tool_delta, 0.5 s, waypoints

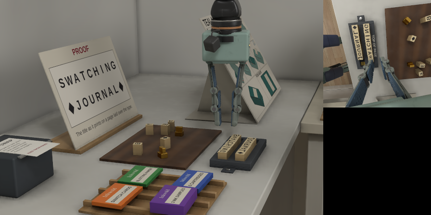R 132 302 1126, 0 100 0, -98 0 21, 22. Camera 377, -1 24 97, 100 3 0

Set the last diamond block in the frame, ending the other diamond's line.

R531620505501500399500
